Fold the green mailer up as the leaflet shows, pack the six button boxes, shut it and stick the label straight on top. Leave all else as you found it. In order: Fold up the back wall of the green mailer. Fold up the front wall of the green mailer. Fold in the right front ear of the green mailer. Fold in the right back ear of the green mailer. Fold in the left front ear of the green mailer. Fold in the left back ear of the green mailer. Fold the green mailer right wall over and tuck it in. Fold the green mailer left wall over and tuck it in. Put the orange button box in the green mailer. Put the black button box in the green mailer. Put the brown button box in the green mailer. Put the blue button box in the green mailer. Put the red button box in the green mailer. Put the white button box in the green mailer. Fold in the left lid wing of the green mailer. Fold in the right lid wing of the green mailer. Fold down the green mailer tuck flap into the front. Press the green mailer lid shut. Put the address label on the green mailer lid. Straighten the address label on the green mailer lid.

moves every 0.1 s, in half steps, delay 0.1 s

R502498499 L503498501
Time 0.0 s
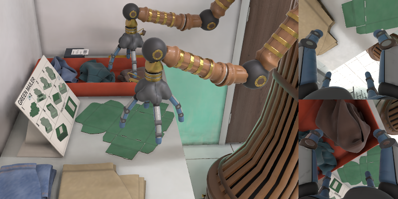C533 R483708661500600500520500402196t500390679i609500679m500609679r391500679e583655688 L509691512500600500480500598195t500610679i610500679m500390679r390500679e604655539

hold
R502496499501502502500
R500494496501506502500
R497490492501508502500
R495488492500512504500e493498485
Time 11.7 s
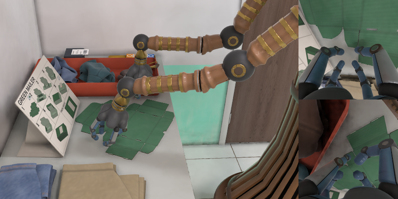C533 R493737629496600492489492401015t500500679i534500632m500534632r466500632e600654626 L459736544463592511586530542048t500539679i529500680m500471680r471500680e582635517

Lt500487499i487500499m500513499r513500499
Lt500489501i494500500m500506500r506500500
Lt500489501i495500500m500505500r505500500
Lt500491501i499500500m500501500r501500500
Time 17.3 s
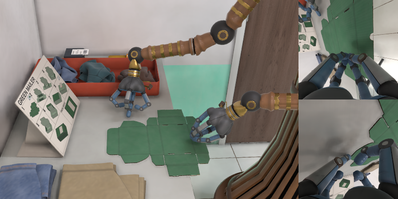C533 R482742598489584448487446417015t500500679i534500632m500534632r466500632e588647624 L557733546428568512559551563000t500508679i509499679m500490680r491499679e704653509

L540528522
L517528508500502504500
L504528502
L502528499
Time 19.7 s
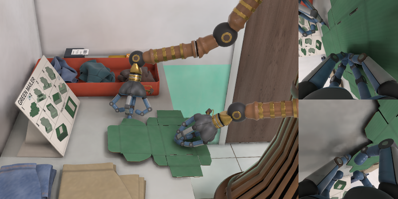C533 R483742587488585448487447416015t500499679i534500632m500534632r466500632e591648621 L540741550422561514555556561000t500508679i510499680m500490680r491499679e687659512

R508460502489492498500 L502508499
R517440504483486499500
R526430507479484501500t500502499
R535430506479484501500 L502510499
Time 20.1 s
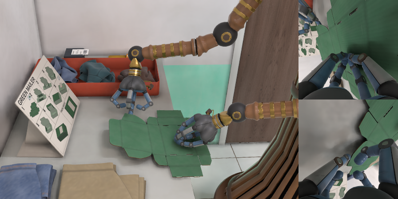C533 R485736587492582443490442419016t500499679i534500632m500534632r466500632e591649622 L540741550422561514555556561000t500508679i510499680m500490681r491498679e687659512

R544436505479486497500
R553444504482492490500 Lt500472479
R557450504486500483500t500503498
R564456504492506477500
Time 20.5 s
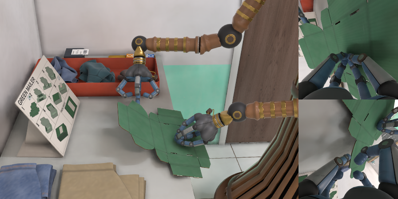C533 R495719589499572431497431428016t500499679i534500632m500534632r466500632e597652624 L540741550422561514555557561000t500507678i510498680m500489681r491498679e687659512

R570464502497508473500t500501500
R575472502499510472500t500498501
R578482503499510472500
R579492504501508471500
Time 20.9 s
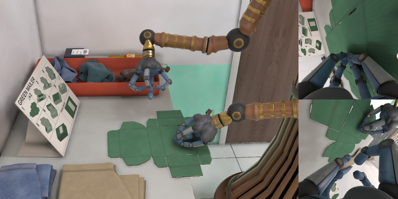C533 R508712590506570429482431430013t500501678i534500632m500534632r466500632e608657625 L539742550422561514555556561000t500507679i510499680m501490681r491498679e687659512

R577504505501508471500
R577514505499510472500
R575524506498508475500
R573532506496504483500
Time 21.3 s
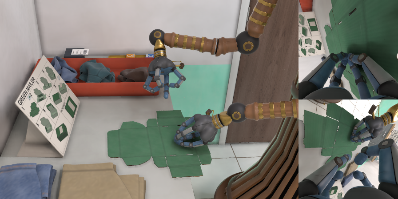C533 R525711591514569429463437432015t500500679i534500632m500534632r466500632e620660627 L539742550422561514555556561000t500507679i510499680m501490681r491498679e687659512

R554526503496502491500
R526512500
hold
hold
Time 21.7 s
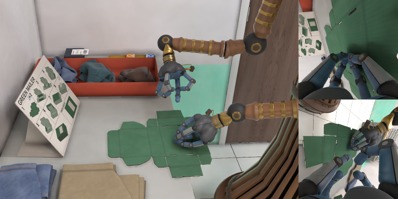C533 R539716592519566427453441435015t500500679i534500632m500534632r466500632e628662629 L539742550422561514555556561000t500507679i510499680m501490681r491498679e686659512

hold
Le494502490
hold
Le490502485
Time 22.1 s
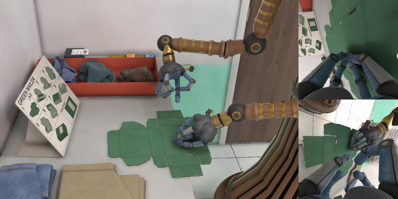C533 R538716592519565427453441435015t500500679i534500632m500534632r466500632e628662629 L539742550422561514555556561000t500507679i510499680m501490681r491498679e686659511

hold
Le492502484
R470504505502498511500 L531490499501498497500
R428510510508496523500 L569468501501496497500
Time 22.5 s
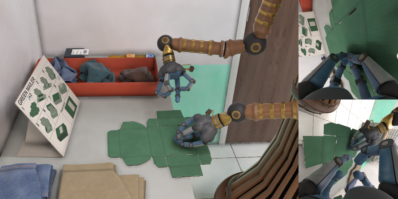C533 R538716592519565427453441435015t500500679i534500632m500534632r466500632e628662629 L539742550422561514555556561000t500507679i510499680m501490681r491498679e685659508

R408514512509496530500 L593464504501496502500
R405520511511496528500 L605480504499496503500
R404526509513496527500 L592498503499496503500e577464524
R403530505514496529500 L566512503501496502500
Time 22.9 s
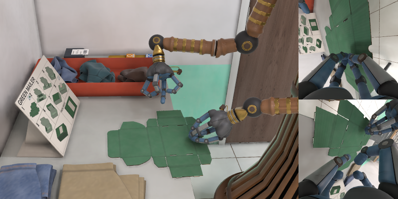C533 R519721595509572431468437430015t500500679i534500632m500534632r466500632e615659627 L558737551422562512554556563000t500508679i510499680m500490681r491499679e703653510

R406536501515496526500e441478486 L535514503
R407542500515496524500e440474484 L514506500
R412550497517498522500
R420556494516498521500
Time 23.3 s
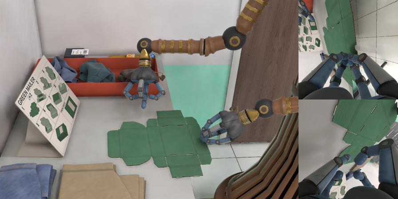C533 R500728596499577437481438424015t500500679i534500632m500534632r466500632e600653624 L567739552422561511553556564000t500508679i510499680m500490681r491499679e711649514

R440554491512498516500
R461546492509500511500
R482530495 L503506501
R496510498504502502500 L503518501
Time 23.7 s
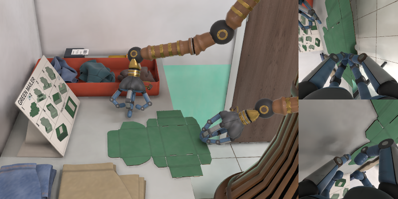C533 R483741594491582443491443419015t500500679i534500632m500534632r466500632e586646624 L567739551422561511553556564000t500508679i510499680m500490681r491499679e711649514

L502524499
L502524499
L502520499
L502516499t500474482i462501471m500540469r538501471
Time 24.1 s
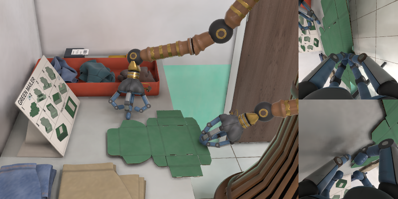C533 R482743594490583445491444418015t500500679i534500632m500534632r466500632e586646624 L567743552422561511553556564000t500508679i510499680m500490681r491499679e709650516

L501508497t500473480i460501468m500542466r540501468
Lt500471478i458501465m500544463r542501465
L502500499
hold
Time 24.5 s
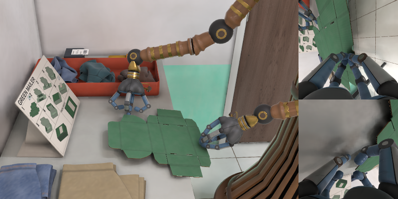C533 R482743594489583445491444418015t500500679i534500632m500534632r466500632e586646624 L567746551422561511553556564000t500508679i510499680m500490681r491499679e709650517

hold
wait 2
L501500502
hold
L502500499
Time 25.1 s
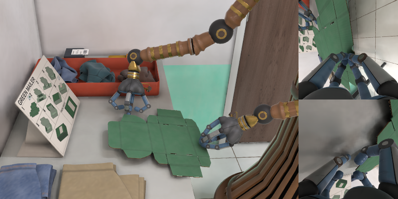C533 R482743594489583445491444418015t500500679i534500632m500534632r466500632e586646624 L567746552422561511553556564000t500508679i510499680m500490681r491499679e709650517

L502500499
hold
R503498493
R504498476 L502496499
R506498461503500501500
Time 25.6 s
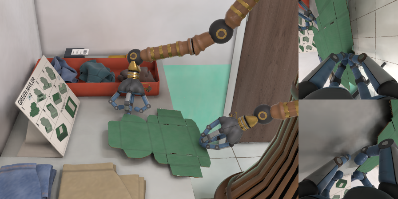C533 R482743593490583445491444418015t500500679i534500632m500534632r466500632e586646623 L567746552422561511553556564000t500508679i510499680m500490681r491499679e708650517

R507498455 L502498499
R506498458
R504498466
R504498476500500500500 L496490500
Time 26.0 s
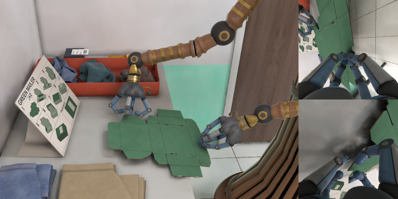C533 R483743584489584446491445417015t500500679i534500632m500534632r466500632e588647620 L567745551422561511553556564000t500508679i510499680m500490681r491499679e709650517

R502498489 L479462497
L461442494
L439452494
L426474493
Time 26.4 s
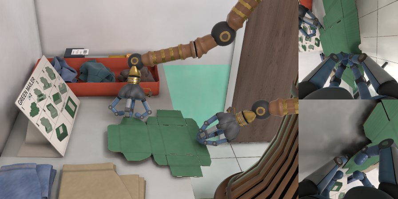C533 R483743581490584446491445417015t500500679i534500632m500534632r466500632e588647619 L564740551422561511553556564000t500508679i510499680m500490681r491499679e707651512

L418496491
L424510492
L445518492e440520491
L469522496
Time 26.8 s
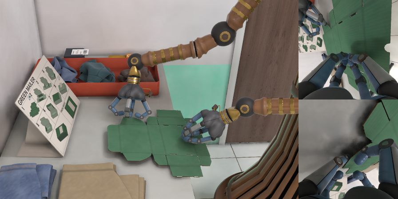C533 R483743581490584446491445417015t500500679i534500632m500534632r466500632e588647619 L547736549422561511553556564000t500508679i510499680m500490681r491499679e693657510

L489520498
L499516498
L503518501
L503516501t500471479
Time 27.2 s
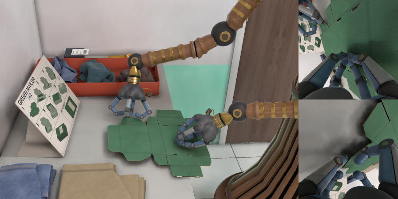C533 R483743581490584446491445417015t500500679i534500632m500534632r466500632e588647619 L540741548422561511553556564000t500508679i510499680m500490681r491499679e687659509

hold
Rt500501500 Lr541502466
hold
hold
R502480499499496498500t500502499
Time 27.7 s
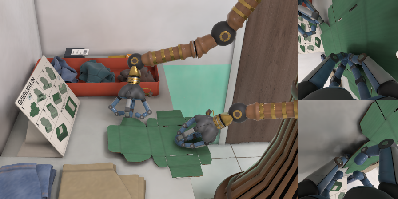C533 R483743581490583446491445417016t500499679i534500632m500534632r466500632e588646619 L540742548421561511552556564000t500507679i510499680m501490681r491498679e687659510

R504460500495490496500
R513442501488486496500
R523432502483484499500
R532432506481484500500t500502499
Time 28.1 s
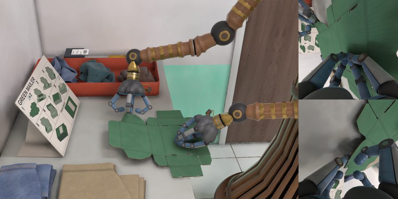C533 R484735581494581442495442419015t500499679i534500632m500534632r466500632e588646620 L540742548421561511552556564000t500507679i510499680m501489681r491498679e687659510

R540436507480484499500 L502514499
R550442508480490491500
R555448508483498485500t500502498
R562456508490504478500
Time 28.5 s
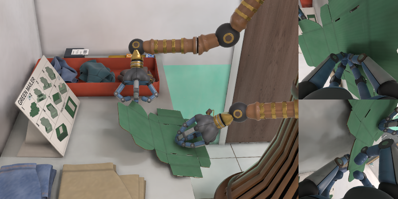C533 R493720583501573431501431427015t500500679i534500632m500534632r466500632e594650622 L541741548421561511552556564000t500506678i510498680m501489681r491497679e687659510

R568462506497508473500
R573470506502510473500
R576478508502510473500t500502499
R576490508502508473500t500503499
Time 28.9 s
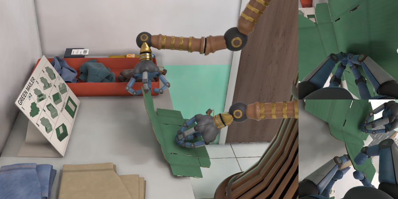C533 R506713584508570429487430430014t500500678i534500632m500534632r466500632e605655623 L541741548421561511552556564000t500506678i510498680m501489681r491497679e687659510

R576498508499508472500
R575508506499508472500t500501500
R574518507500508474500
R572526509499506479500t500498501
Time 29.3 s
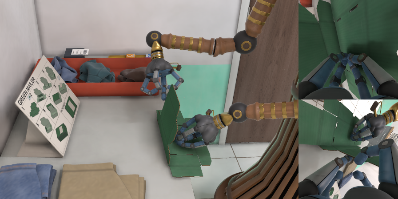C533 R525711587517569429465437431011t500503677i534500632m500534632r466500632e616659625 L540742548421561511553556564000t500507678i510498680m501489681r491498679e687659510

R566532507497502488500t500497501
R540520503497500495500t500497502
R514506500t500496502
Rt500497502
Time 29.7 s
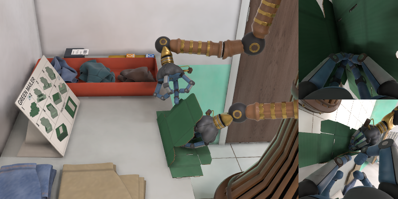C533 R538717588521566428457440433013t500502678i534500632m500534632r466500632e625661627 L540742548421561511553556564000t500507679i510498680m501489681r491498679e687659510

hold
R500500500t500497502
hold
R480488499500498504500
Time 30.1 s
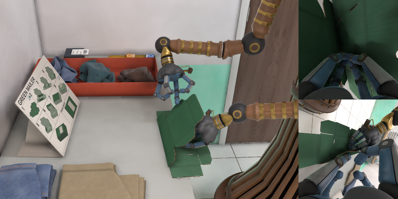C533 R538717588522566428457440433014t500501679i534500632m500534632r466500632e625661627 L540742548421561511553556564000t500507679i510498680m501489681r491498679e687659510

R442470495502496511500t500497501
R411464495503492519500t500496501
R400474500501488528500t500497501
R403490508497488533500t500499500e429476486
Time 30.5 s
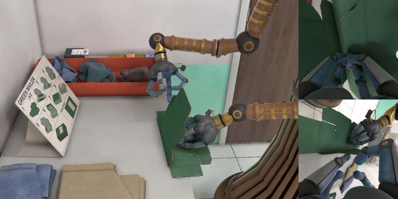C533 R529713588520567428462438431016t500499680i534500632m500534632r466500632e616659625 L540742548421561511553556564000t500507679i510498680m501489681r491498679e687659510

R410504515497488533500
R425512527498490527500
R446512546500494519500t500502499
R488504548503504512500t500503499 L501504497497506495500
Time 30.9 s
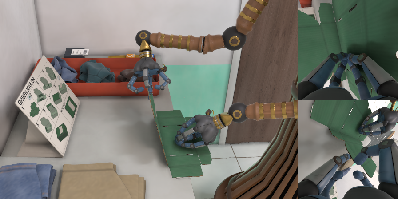C533 R505712591511569428486430430017t500497680i534500632m500534632r466500632e600653624 L540742548421561511553556564000t500507679i510498680m501489681r491498679e687659510

R538490537507518507500 L498492494490516488500e485504474
R572478527509526506500 L496478493486524485500e482506476
R587478518507526507500 L497474495486528485500e477506475
R589488509504524509500 L498480497488530484500e471506481
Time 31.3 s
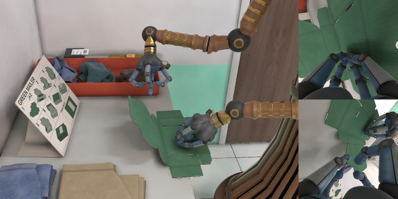C533 R507712600501571430485431429015t500500679i534500632m500534632r466500632e613658627 L540741548426566514561556556000t500507679i510499680m500490681r491498679e685660506

R589494502501522509500 L493488497489532483500e465506487
R588500496501520509500 L491492497490532485500
R589504491500518512500 L492492498489534486500
R592506481499516513500 L495494496490536485500
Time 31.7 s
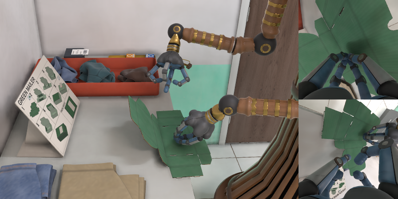C533 R528709601482574435476433430014t500500679i534500632m500534632r466500632e644663633 L539737547440576524579552532000t500507679i510499680m500490681r491498679e679661502

R594510473500514514500e639480525 L494492494493536485500
R597514466500514514500 L494494494494538487500
R599520458500514514500 L492498495495542489500
R598528449501514516500 L491500494497546488500
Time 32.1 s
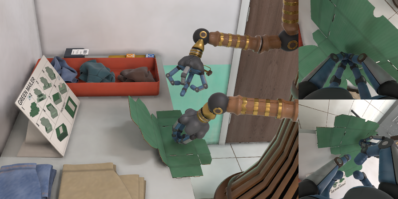C533 R545711597469573439475432431014t500500679i534500632m500534632r466500632e675659639 L538736547454583532589546509000t500507679i510499680m500490681r491498679e670662502

R593534441499512517500 L491500494500548488500
R586540433501510516500 L491502494502548489500
R577548427503510515500 L491506494505548492500
R566554422501508513500e553470478 L491508494507546493500
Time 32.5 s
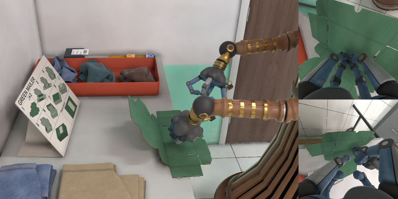C533 R565718586455569443477429433014t500500679i534500632m500534632r466500632e700649641 L537737546475586544589539476000t500507679i510499680m500490681r491498679e656663506

R555560419502506511500e531484471 L494510494506536494500
R544568420501504509500e510496467 L495514496505524497500
R529576422503502508500e488510467 L499518498502512499500
R515578431e472518471 L500520500
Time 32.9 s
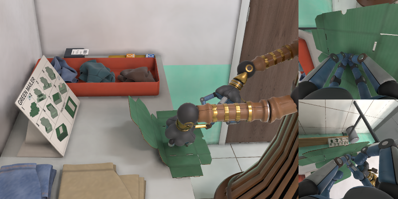C533 R579732566445565447480428433014t500500679i534500632m500534632r466500632e707645635 L535740545494584554578537451000t500507679i510499680m500490681r491498679e642662510

R506568451501500502500e464522488 L502522499
R499550472e467520500 L502522499
R500528488 L502524499
hold
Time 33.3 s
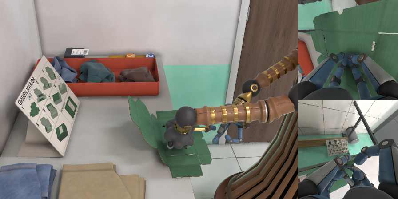C533 R581746555443564448481429432014t500500679i534500632m500534632r466500632e700649631 L535742545495584555577538449000t500506678i510498680m501489681r491498679e640662510

hold
hold
R497500499
hold
R496500500
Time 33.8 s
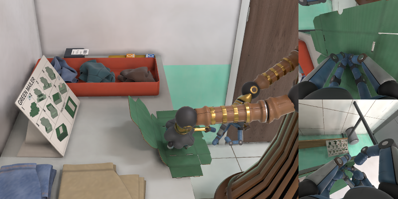C533 R580748555443564448481429432014t500500679i534500632m500534632r466500632e700650631 L535742545495584555577538449000t500506678i510498680m501489681r491497679e640662510

R496502500
hold
R497500499
hold
hold
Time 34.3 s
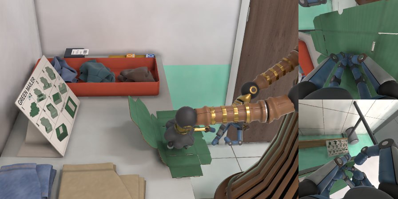C533 R580748555443564448481429432014t500500679i534500632m500534632r466500632e699650631 L535742545495584555577538449000t500506678i510498680m501489681r491497679e640662510

R490506499
R480518499
R465518497
R452508495
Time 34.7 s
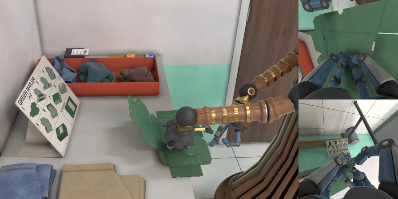C533 R577750554443564448481429432014t500500679i534500632m500534632r466500632e697651631 L535742545495584555577538449000t500506678i510498680m501489681r491497679e640662510

R452498495
R459494495
R476486496
R490474499
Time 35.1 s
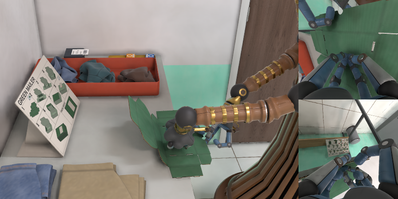C533 R567750553443564448481429432014t500500679i534500632m500534632r466500632e689655630 L535742545495584555577538449000t500506678i510498680m501489681r491497679e640662510

R500468500500502500500
R496464500497504499500
R488464500494506494500
R482466497489512490500t500505497
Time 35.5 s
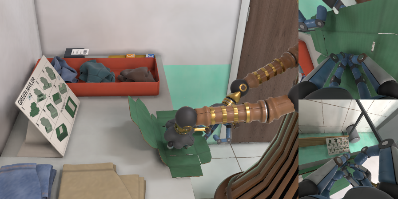C533 R567743553443564449479428434020t500495681i534500632m500534632r466500632e692654628 L535742545495584555577538449000t500506678i510498680m501489681r491497679e640662510

R475470497488516489500t500508496e496500486
R470474498488516489500e486506497
R466478498488516489500t500510495e478510500
R463484498487516487500t500511494e472512501
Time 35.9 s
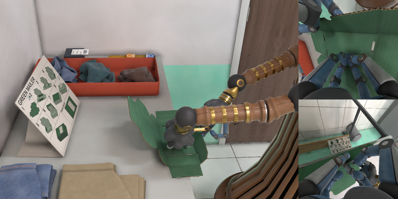C533 R562738553444565449465426443019t500495681i534500632m500534632r466500632e692654625 L535742545495584555577538449000t500506678i510498680m501489681r491497679e640662510

R460488497487516487500t500510494e467512504
R459494495488514489500t500510494e466512498
R457500496493510493500t500511494e467512493 L506522501
R457506496t500512493
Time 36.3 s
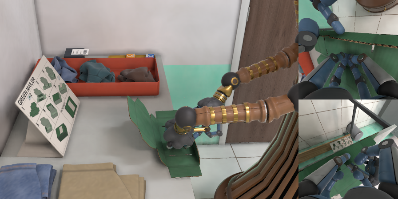C533 R556736552445567450452426454017t500498680i534500632m500534632r465501632e686656625 L535742545494584555577538450000t500506678i510498680m501489681r491497679e640662510

R485504498501500502500
R525494505503496508500
R556498524510488505500
R570514550521482499500t500499501
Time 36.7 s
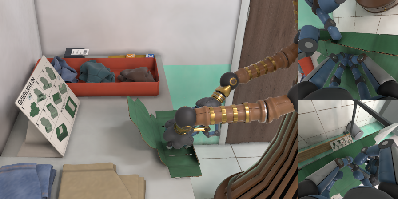C533 R556736552445566450454425452006t500509673i534500632m500534632r466500632e685656625 L535742545494584555577538449000t500506678i510498680m501489681r491497679e640662510

R557516575525484487500t500494504
R537504595525490472500t500492505
R516498603525494460500
R501498602526498455500
